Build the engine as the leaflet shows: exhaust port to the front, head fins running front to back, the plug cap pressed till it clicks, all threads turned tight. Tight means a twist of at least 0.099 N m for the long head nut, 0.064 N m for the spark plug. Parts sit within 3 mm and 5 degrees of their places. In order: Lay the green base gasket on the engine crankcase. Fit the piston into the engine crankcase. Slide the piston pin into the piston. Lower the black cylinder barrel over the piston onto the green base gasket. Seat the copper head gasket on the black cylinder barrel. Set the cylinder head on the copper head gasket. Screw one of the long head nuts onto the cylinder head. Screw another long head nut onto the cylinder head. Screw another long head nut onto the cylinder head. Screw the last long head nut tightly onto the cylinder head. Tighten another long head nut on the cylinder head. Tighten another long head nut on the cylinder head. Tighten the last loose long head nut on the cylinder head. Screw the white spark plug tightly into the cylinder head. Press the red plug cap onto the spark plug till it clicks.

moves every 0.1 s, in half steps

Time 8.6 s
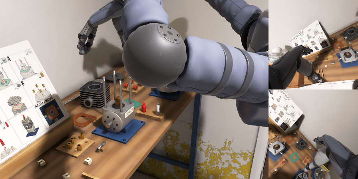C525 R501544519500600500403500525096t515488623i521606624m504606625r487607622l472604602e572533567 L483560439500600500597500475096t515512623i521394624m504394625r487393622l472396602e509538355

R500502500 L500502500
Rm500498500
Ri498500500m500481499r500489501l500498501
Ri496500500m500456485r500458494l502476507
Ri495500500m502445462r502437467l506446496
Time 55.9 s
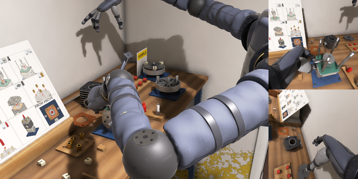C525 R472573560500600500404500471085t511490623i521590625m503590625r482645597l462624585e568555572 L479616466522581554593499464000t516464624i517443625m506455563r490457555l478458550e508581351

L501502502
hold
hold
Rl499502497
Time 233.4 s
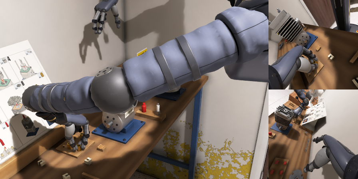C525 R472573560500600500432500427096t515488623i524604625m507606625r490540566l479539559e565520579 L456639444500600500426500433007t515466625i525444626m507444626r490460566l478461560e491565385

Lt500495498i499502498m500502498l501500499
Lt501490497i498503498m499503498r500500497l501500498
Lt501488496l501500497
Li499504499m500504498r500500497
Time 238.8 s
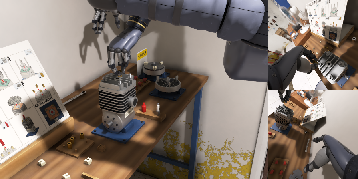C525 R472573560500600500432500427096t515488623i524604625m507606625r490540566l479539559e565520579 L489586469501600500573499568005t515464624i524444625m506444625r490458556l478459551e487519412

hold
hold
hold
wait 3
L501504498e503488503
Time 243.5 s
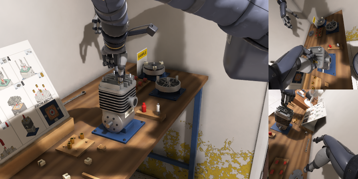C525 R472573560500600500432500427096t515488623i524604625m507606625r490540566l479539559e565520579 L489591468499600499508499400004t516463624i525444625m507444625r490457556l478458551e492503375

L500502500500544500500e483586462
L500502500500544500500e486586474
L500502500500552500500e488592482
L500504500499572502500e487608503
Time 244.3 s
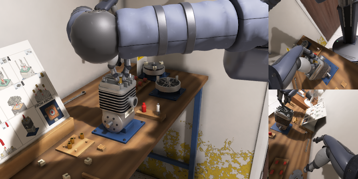C525 R472573560500600500432500427096t515488623i524604625m507606625r490540566l479539559e565520579 L489591468499600501416500445004t516463624i525444626m507444625r490457556l478459551e485537382

L500504500500616500500
L500502500499616502500e500482610
L500504500499616502500
L501504498499616504500e509472589
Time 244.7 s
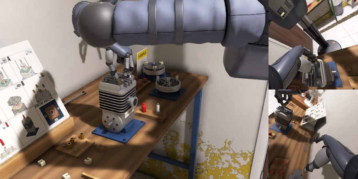C525 R472573560500600500432500427096t515488623i524604625m507606625r490540566l479539559e565519579 L489591469501600502404500528004t516463624i525444625m507444625r490457556l478458551e485536404

L501502498499610502500e512456578
L498502499498572501500
L498502499498528501500
L499502498499506502500t500488496i498508497
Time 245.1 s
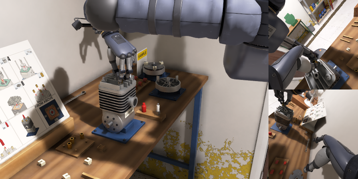C525 R472573560500600500432500427096t515488623i524604625m507606625r490540566l479539559e565520579 L489591469501600501432500573004t516463624i525444625m507444625r490457556l478459551e487531414

hold
hold
hold
Lt500490497i498506498m499505498
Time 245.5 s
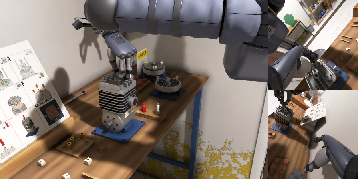C525 R472573560500600500432500427096t515488623i524604625m507606625r490540566l479539559e565520579 L489591469501600501432500573004t515463624i524444625m506444625r490457556l478459551e487531414

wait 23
Lt501493498i499505499m500504499
Lt500498500i500501500m500501500
Lt500501500i500499500m500499500
Lt500502500i500497500m500498500
Lt500503500i500496500m500496500
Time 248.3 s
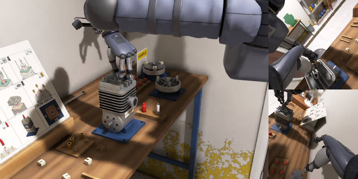C525 R472573560500600500432500427096t515488623i524604625m507606625r490540566l479539559e565520579 L489591469500600501432500573008t515466624i525442626m506443626r490457556l478458551e487531414

Lt500504500i500495500m500494500
Li499494500m500493500r500502504l500501504
Li499496500r500501504l500501503
Lt500501500m501499500r500500505l501503504
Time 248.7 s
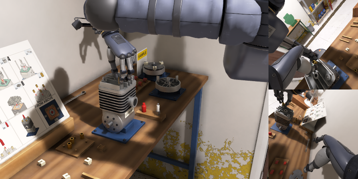C525 R472573560500600500432500427096t515488623i524604625m507606625r490540566l479539559e565520579 L489591468500600501432500573018t515469624i524436626m506435626r490459560l478460554e487531414

Lr500501505l501501504
L500502500500490500500r500501505l501501504
Re498498499 L500502500500448500500r500501503e493498471
L501502498500406500500r500500502l500500502
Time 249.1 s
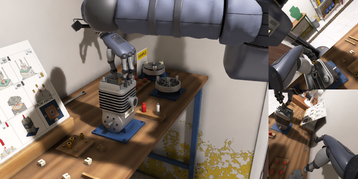C525 R472573560500600500432500427096t515488623i524604625m507606625r490540566l479539559e565520579 L489591469500600501416499554018t515469624i524436626m507436626r490460565l479461559e486531412

Re500500500 L499502496500388500500e486502420
L499502496500384500500
L501500498500384500500e495496395
Re501492498 L502500501502384501500e502486393
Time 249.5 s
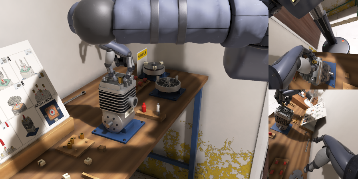C525 R472573560500600500432500427096t515488623i524604625m507606625r490540566l479539559e565520579 L488591468499600500404499472018t515469624i524436626m507436626r490459566l478461560e484532394

L502502501502384501500
L501502498502386499500e515468405
L501498498502396499500
L502498499502406499500
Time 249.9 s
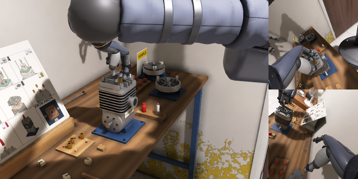C525 R472573560500600500432500427096t515488623i524604625m507606625r490540566l479539559e565520579 L488592468499600499454499411018t515469624i524436626m507436626r490459566l478461560e487526374

L504500501502420501500e517426474
L504500501502438501500e516416500
L502502501500452500500t500501500
L500502500501456498500
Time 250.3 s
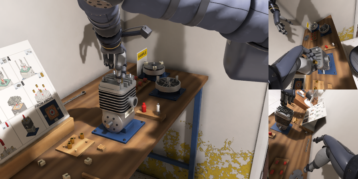C525 R472574560500600500432500427096t515488623i524604625m507606625r490540566l479539559e565520579 L489592468500600499496499400018t515470624i524436626m507436626r490459566l478461560e490511372

L500502500501456498500e515436521
L502502499498454499500e508472510
L504502499498448499500e495524486
L502502501500442500500e486562476
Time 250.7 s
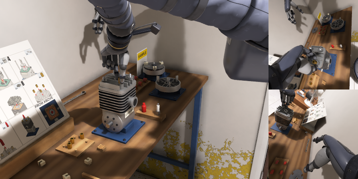C525 R473573560500600500432500427096t515488623i524604625m507606625r490540566l479539559e565520579 L490591468501600499532499405019t515470624i524436626m507436626r490459566l478461560e491507374

L496502499502440501500e486562484
L496502499502434501500
L499502502499414502500
L503502505499396502500e482508582
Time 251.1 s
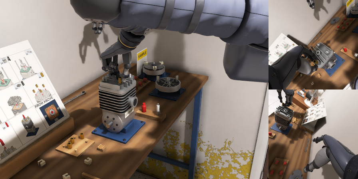C525 R472573560500600500432500427096t515488623i524604625m507606625r490540566l479539559e565520579 L489591468501600500578499438019t515470624i524436626m507436626r490459566l478461560e487517376

L503502505500388500500
L501502502498386499500e492498614
L500504500498386499500e502492616
L502504501498384499500
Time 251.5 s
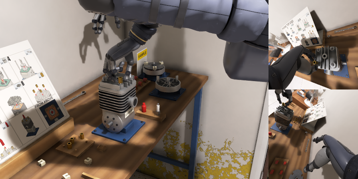C525 R472573560500600500432500427096t515488623i524604625m507606625r490540566l479539559e565520579 L489591468500600501599499517019t515470624i524436626m507436626r490459566l478461560e485518398

L502504501498384499500e511512592
L502502501498398499500e515496576
L502502501498442499500
L502502501498482499500
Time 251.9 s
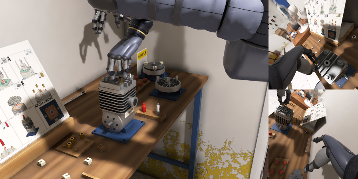C525 R472574560500600500432500427096t515488623i524604625m507606625r490540566l479539559e565519579 L489591469500600500573500568019t515470624i524436626m507436626r490459566l478461560e487520413

hold
L501502498500500500500
hold
hold
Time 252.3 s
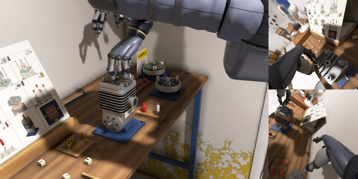C525 R472573560500600500432500427096t515488623i524604625m507606625r490540566l479539559e565520579 L489591468500600500573500569019t515470624i524436626m507436626r490459566l478461560e487520413

Lt500499500i500502500m500501500
Lt500495500i500506500m500506500
Li500506500
Lt500495500i500507500m500506500
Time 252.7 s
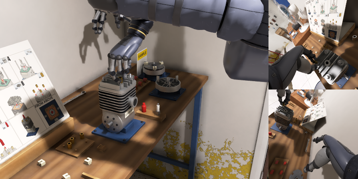C525 R472573560500600500432500427096t515488623i524604625m507606625r490540566l479539559e565520579 L489591468500600500573500569010t515467624i524442626m507442626r490459566l478461560e487520413

Lt500498500i500507500m500506500
Lt500501500i500502500m500506500
L500502500t501495498i499503498m499502498
Lt502489497i499505497m499503497r500500498l501500498
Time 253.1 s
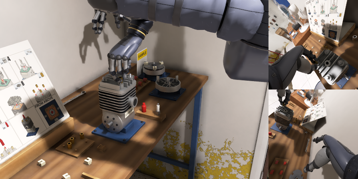C525 R472573560500600500432500427096t515488623i524604625m507606625r490540566l479539559e565520579 L489591468500600500573500569008t515467624i524444626m506444626r490459566l478461560e487520413

Lt502485495i498507497m499505496r500500497
L500502500500530500500t501488497i499506498m500504498l501499497
L500502500500576500500r500500497e497468458
L499502498500604500500i499507498r500500497l501500497
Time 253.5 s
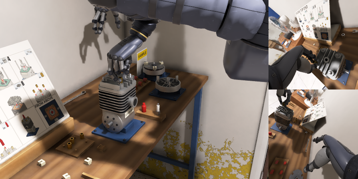C525 R472574560500600500432500427096t515488623i524604625m507606625r490540566l479539559e565520579 L489592468500600500593500538005t515464624i524444626m506444625r490459562l479460556e487518409

L499502498500614500500m500505498l500500498e496466414
L499502498500614500500t501488496i498508497r500500497l500500498
L499502498501614498500t500487496i498508497m500505498l500500498e505480389
L499502498501614498500r500499497l500499498
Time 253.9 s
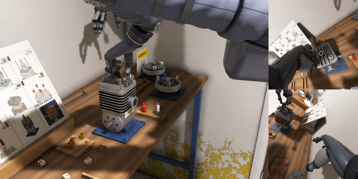C525 R472573560500600500432500427096t515488623i524604625m507606625r490540566l479539559e565520579 L489592468501600499589499455004t516464624i525444626m506445625r490460559l479460553e487513389

L499502498502612501500e518484401
L499502498502598501500
L498502499502574499500t499488496i497508497r500499498l500499498
L500502500501558498500e514464485
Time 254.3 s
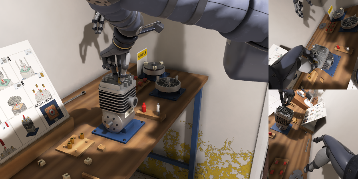C525 R472573560500600500432500427096t515488623i524604625m507606625r490540566l479539559e565520579 L489592468500600499543499410004t516463624i524444626m506445625r490458557l478459551e490510374

L500502500501554498500e516446509
L500502500500552500500
L498502499500546500500e503492497
L498502501500544500500t498489496i498510497r499499500e490546477
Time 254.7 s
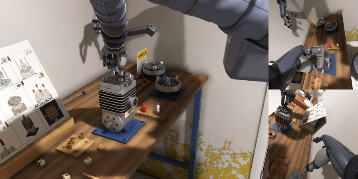C525 R473573560500600500432500427096t515488623i524604625m507606625r490540566l479539559e565520579 L489592468500600499508499400004t516463624i524444626m506445625r490458556l478459551e492504376

L498502499502544501500e485578463
L500502500502544501500e486586465
L500502500500546500500e489584480
L499502502499564502500e488600497
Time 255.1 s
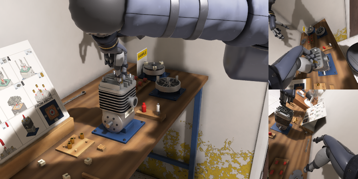C525 R472573560500600500432500427096t515488623i524604625m507606625r490540566l479539559e565520579 L489592468500600500474500404004t516464624i525444626m506445625r490457556l478458551e488521370

Re498498499 L498502499499584502500e487598525
L498502499500598500500
L498504499500608500500
L499504502500614500500e486510598
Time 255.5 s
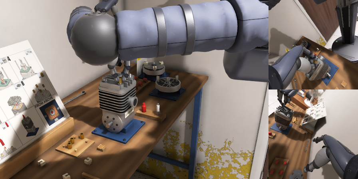C525 R472573560500600500432500427096t515488623i524604625m507606625r490540566l479539559e565520579 L489592468500600500415500447004t515463624i525444626m506445625r490457556l478458551e485538380

L499502502499616502500
L500502500499616502500t498489496e497486611
L500502500499616502500e504476602
L500502500499616502500
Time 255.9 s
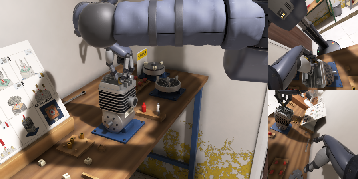C525 R472574560500600500432500427096t515488623i524604625m507606625r490540566l479539559e565520579 L489592469500600501405500530004t515464624i525445626m506445625r490457556l478458551e485536402

L500502500499616504500e513462582
L500502500498590501500e513456559
L500502500498544501500
L498502499499512502500
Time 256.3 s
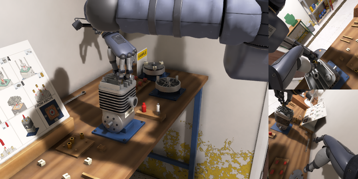C525 R472574560500600500432500427096t515488623i524604625m507606625r490540566l479539559e565520579 L489592469501600500432501573004t514464624i525445626m506445625r490457556l478458551e487531415

hold
hold
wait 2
Lt500488496i497510496m500505498
hold
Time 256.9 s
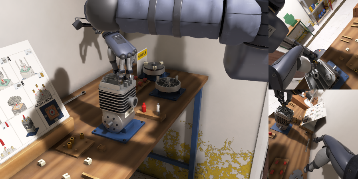C525 R472573560500600500432500427096t515488623i524604625m507606625r490540566l479539559e565520579 L489592469500600500432500573004t514463624i525445626m506445625r490457556l478458551e487531415

hold
hold
hold
hold
hold
hold
Lt501488497
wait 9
Lt502488496i497511496
hold
hold
hold
hold
hold
Lt501492497i498508497m500504498
Lt500498499i499502499m500501499
Lt500501500i500499500m500499500
Lt500502500i500498500m500498500
Lt500503500i500497500m500496500
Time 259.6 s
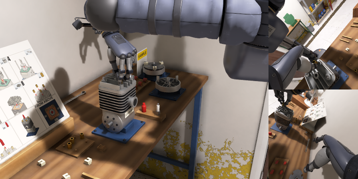C525 R472573560500600500432500427096t515488623i524604625m507606625r490540566l479539559e565520579 L489592469500600500432500573007t514465624i525442626m506443626r490457556l478458551e487531415

Lt500504500i500495500m500495500
Lt501505500i499492499m500493500r500502503l500501501
Lt501503500i499495499r500502506l501502505
Li499498499m500498500r500501504
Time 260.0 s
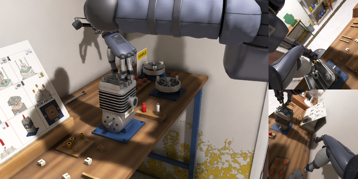C525 R472573560500600500432500427096t515488623i524604625m507606625r490540566l479539559e565520579 L489592469500600500432500573019t515470624i524436625m506436626r490459559l478460552e487531415

Lr500500503
L502502501500490500500i500501500r500500502l501501503
L500502500500448500500m500501500e495500474
L499502498500406500500r500500502l500501502
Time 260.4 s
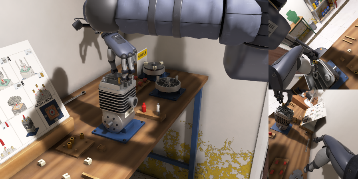C525 R472574560500600500432500427096t515488623i524604625m507606625r490540566l479539559e565520579 L489592469500600500421500561019t515470624i524436625m506436626r490459563l479461557e486532412

Re500500500 L499502496500388500500r500500502l500500502e486504420
L499502496500386500500r500500502
Re500498500 L499502498502384501500r500500502e494496397
L501502498502384501500
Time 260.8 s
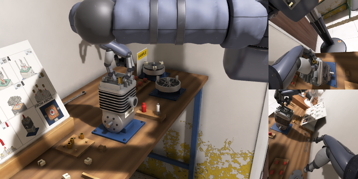C525 R472573560500600500432500427096t515488623i524604625m507606625r490540566l479539559e565520579 L488592468499600499402499482018t515470624i524436625m506437626r490459565l479462559e484533394

L502500499502384501500e509482390
Re500498500 L502502499502386499500e516466403
L502502499502396499500
L502502499502406501500
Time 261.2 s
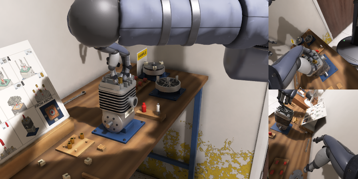C525 R472574560500600500432500427096t515488623i524604625m507606625r490540566l479539559e565520579 L489592468500600499447499415018t515470624i524436625m506437626r490459566l479461559e487527374

L502498501502422501500e517424474
L504500501502438499500
L502502501500448500500
L500504500500452500500
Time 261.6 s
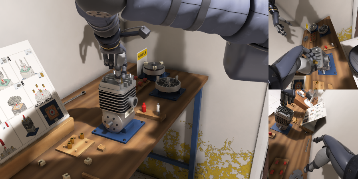C525 R472573560500600500432500427096t515488623i524604625m507606625r490540566l479539559e565520579 L489592468500600499494499400018t515470624i524436625m506437626r490459566l479461559e490512372

L501502498500454500500e512446516
L504502499501450498500e503494497
L504502501500444500500e491544479
L498502499500440500500e488560484
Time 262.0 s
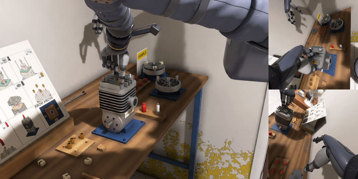C525 R473573560500600500432500427096t515488623i524604625m507606625r490540566l479539559e565520579 L490592468500600499530499405018t515470624i524436625m506437626r490459566l479461559e490511372

L496502499500436500500
L499502502500422500500
L503502505500404500500e483512564
L501502504499390502500
